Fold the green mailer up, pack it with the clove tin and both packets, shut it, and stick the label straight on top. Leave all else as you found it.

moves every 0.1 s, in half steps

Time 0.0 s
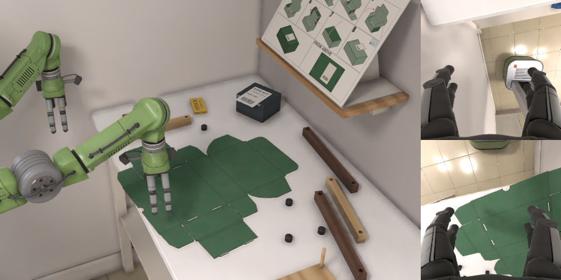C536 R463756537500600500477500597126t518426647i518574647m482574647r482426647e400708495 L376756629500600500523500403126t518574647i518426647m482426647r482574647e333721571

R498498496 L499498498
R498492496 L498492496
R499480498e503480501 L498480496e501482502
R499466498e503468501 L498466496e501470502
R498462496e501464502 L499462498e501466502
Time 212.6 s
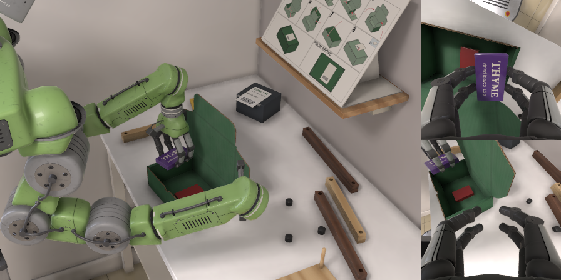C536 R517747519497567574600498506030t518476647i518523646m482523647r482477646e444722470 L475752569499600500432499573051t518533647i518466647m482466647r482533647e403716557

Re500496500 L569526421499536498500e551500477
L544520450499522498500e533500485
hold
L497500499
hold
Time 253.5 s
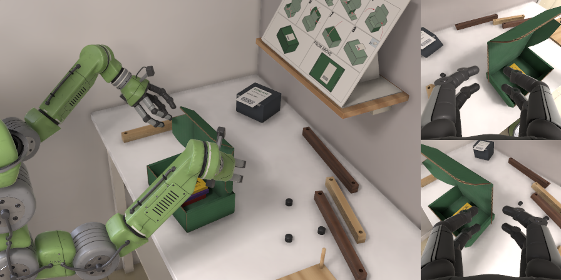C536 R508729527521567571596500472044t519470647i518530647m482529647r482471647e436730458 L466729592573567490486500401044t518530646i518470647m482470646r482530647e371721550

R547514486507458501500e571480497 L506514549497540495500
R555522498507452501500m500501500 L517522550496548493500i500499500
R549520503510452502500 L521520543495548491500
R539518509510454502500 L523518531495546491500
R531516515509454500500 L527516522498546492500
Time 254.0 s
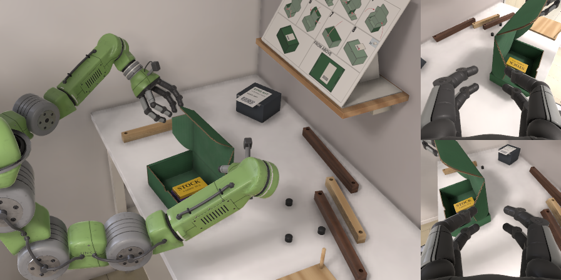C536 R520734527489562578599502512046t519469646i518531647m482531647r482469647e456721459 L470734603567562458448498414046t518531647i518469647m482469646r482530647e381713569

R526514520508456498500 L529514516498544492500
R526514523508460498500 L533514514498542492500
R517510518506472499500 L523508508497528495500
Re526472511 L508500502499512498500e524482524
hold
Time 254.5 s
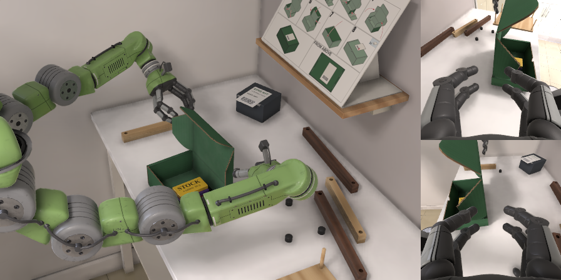C536 R525737532466557575591500541046t519469646i518531647m482531647r482469647e471708463 L477738606554557438425499434046t518531647i518469647m482469646r482531647e393700583

hold
L495494496
R499500498500500500500
hold
R500500500 L502500499
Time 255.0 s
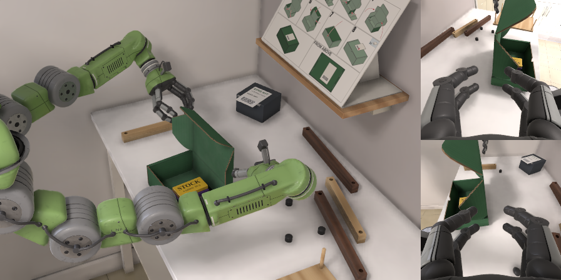C536 R525737531467557575591500541046t519469646i518531647m482531647r482469647e471708463 L476737605555557439426500433046t518531647i518469647m482469646r482531647e393701583

hold
hold
hold
hold
R479498502500502500500 L505498484500504500500
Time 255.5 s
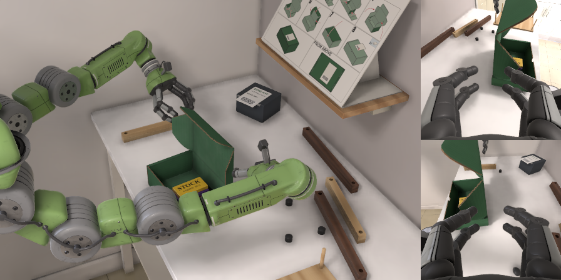C536 R525737531467557575591500541046t519469646i518531647m482531647r482469647e471708463 L477737605555557439426500433046t518531647i518469647m482469646r482531647e393701583

R464498508 L511498469500508500500
R457498514500496500500e481514503 L508496460500510500500e514512488
R462494518500490500500 L501494459500512500500e511516487
R467494524500486500500 L504496460500512500500e515504490
R472494528500484500500 L510496463500514500500e521488493
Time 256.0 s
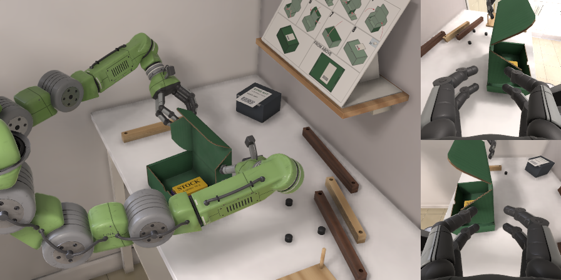C536 R516737535463558573589500545046t519469646i518531647m482531647r482469647e466711465 L479736596549557434420500440046t518530646i518469647m482469646r482531647e396703580

R476496531501484502500 L515498465500516500500
R480498531501484502500 L519498467500516500500
R488496520500490500500 L513496477500512500500t501501500
Rt500499501
Lt501501500
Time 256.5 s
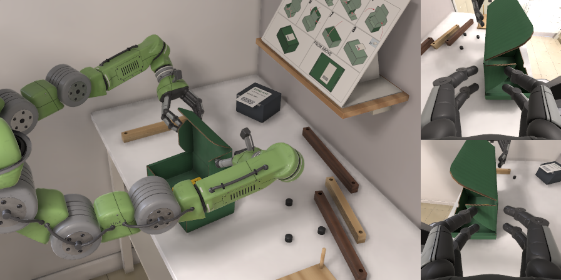C536 R513736541455557569584500554046t519469646i518531647m482531647r482469647e468707470 L482737591541557429414499449046t519531646i518469647m482469646r482531647e401698580

hold
R495500498e501512502 L494498497501498497500e504496503
R488502495503500494500e504512503 L489500492503498494500t500501501e488522490
R478504489507500487500e473538487 L479502486507500487500
R468504483513498477500e461556482 L472506481514504479500
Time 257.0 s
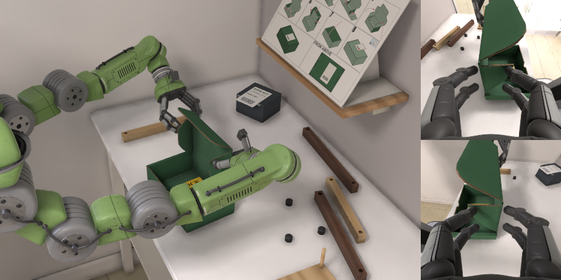C536 R511736540458558570584495554046t518469647i518531647m482531647r482469647e465711468 L481737590544557431414505449047t519532647i518469647m482469646r482531647e398703578

R463512481516494471500e455566479 L467512477517508473500e480540483
R463516481520490465500t500501500e477534492 L466516475522510465500e456566464
R463524481523488458500e447568476 L464524474527510461500t499499500e473548478
R462532479527492456500t500501499 L464534474528508458500
R463534481527496456500i500498500 L467534477528504455500
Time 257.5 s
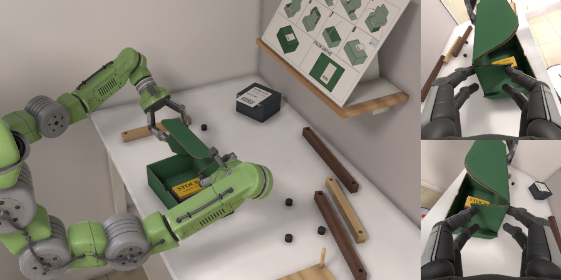C536 R502742536471555578572459556048t518469647i518533647m482531647r482469647e450729461 L473742584556555439417540461049t518532647i518467647m482469646r482531647e385718567

R468534483522494457500 L470534477530506459500t500499499i500503499
R473534487517488455500i500497500 L475534482531512465500
R482526491504478457500 L485526488535522477500
R489516497492470459500i500496500 L493518490539528488500i500503500
R493508499484468461500 L496510493541532496500t501498500i500503500
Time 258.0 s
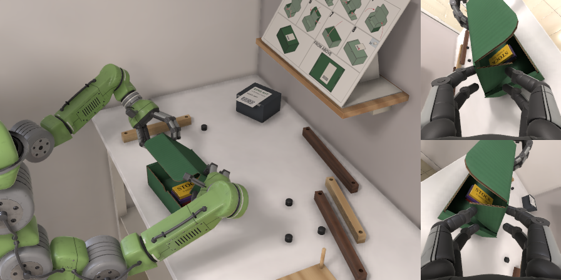C536 R497748533481557580541430559047t518469646i518532647m482531647r482469647e440739458 L468749581563556447429569489048t518532646i518468646m482469646r482531647e377730559

R493506499482468462500 L496506493543532500500
R492502498479470461500t500501500i500497500 L497502495544532502500i500503500
R492502498475470461500 L495500496545530503500i500503501
R493500499475472461500 L495500496546530505500
R495502498475472461500 L495502496548528504500
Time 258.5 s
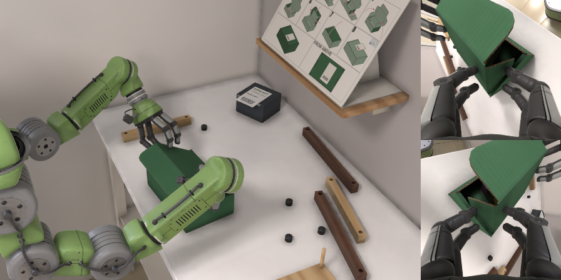C536 R496750532484576563499436577044t518469646i518529647m482531647r482469647e442736463 L467750580549576457432564535044t519530647i518471647m482469646r482531647e381727558

R493508499477474460500 L494510494548526502500
R490516498479476457500i500499500 L493516490548524497500t500501500i500501500
R485528497489480454500i500501500 L491530487546520489500i500501500
R484532495497486456500 L489534488541514483500i500500499
R492510498495496482500 L494510494516504496500
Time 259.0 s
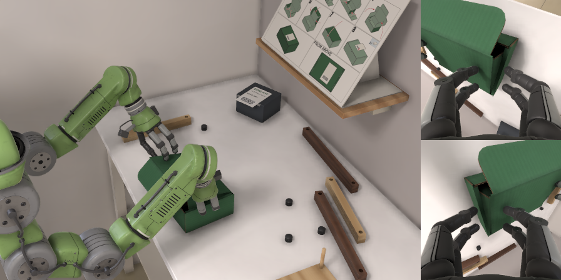C536 R494756531505586551463455581044t518469646i518530647m482531647r482469647e434742464 L465756579548586482445545570045t519531647i518470647m482469646r482531647e378736549

R504476503491504514500i500501500 L505478502492496515500
R515458508487508532500 L515458510477492526500e564452543
R521460509487510534500e537452519 L516460514475490529500i500499500e565446549
R521462509487508536500 L517462516475492529500
R523464508488506538500 L516464514476492527500
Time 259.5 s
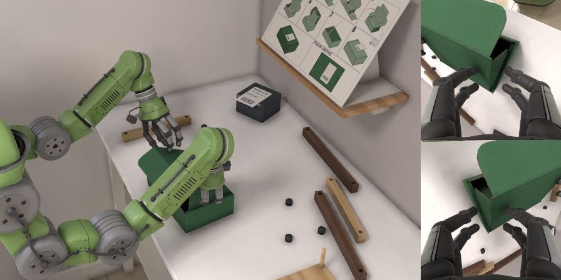C536 R497749533489590542477456587045t518469646i518531647m482531647r482469647e446729471 L468749581532590471432543560046t519531647i518470646m482469646r482531647e390723558

R526462507490506537500 L518462517475492525500
R532460508493510533500e537448514 L524460524473490521500e550400551
R540456511500516530500 L529456532473486512500
R547456511507518526500 L530458536475480504500
R531468506506514515500 L519470524484486499500
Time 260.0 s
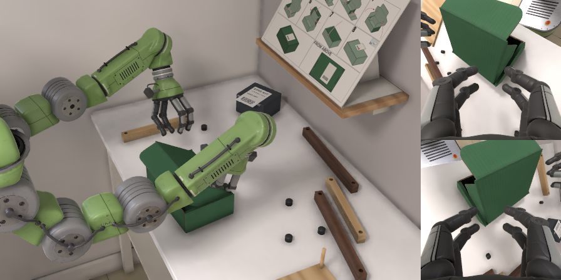C536 R506738536467585542499455590045t518469646i518531647m482531647r482469647e462710475 L475738588522585452420544541046t519531647i518469646m482469646r482531647e401701570

R509488500
L495496498499498498500
hold
L496498497
hold
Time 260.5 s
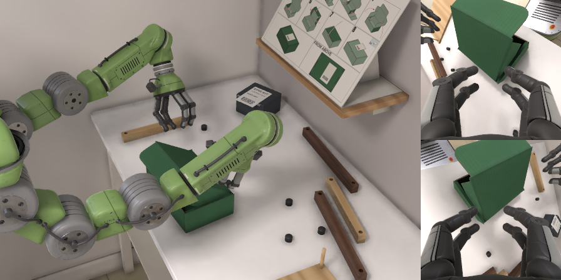C536 R507737536467584544503455589045t518469646i518531647m482531647r482469647e463709475 L475737589524583450419546537046t519531647i518469646m482469646r482531647e401700571

hold
R497500499
hold
hold
hold
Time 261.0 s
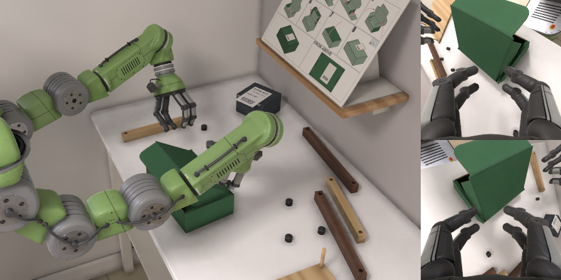C536 R508737536467584544503455589045t518469646i518531647m482531647r482469647e463709475 L476737589524583450419546537046t519531647i518469646m482469646r482531647e401700571

hold
R494498501 L492500502 B501500499
R484498508500498500500 L480498506500498500500 B503498495
R474498516500496500500 L467498511500496500500 B507497491
R467500520500494500500 L457500514500496500500 B509495487
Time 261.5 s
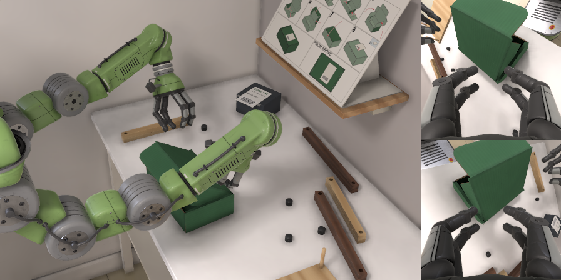C536 R507737537467584544503455589045t518469646i518531647m482531647r482469647e463710475 L475737589525583450419546537046t519531647i518469646m482469646r482531647e402700571

R468500521500494500500 L458500515500496500500 B510495486
R472500519 L464500512501496502500 B509495488
R479498511501498502500 L472498508 B507497492
hold
R493496499502498499500
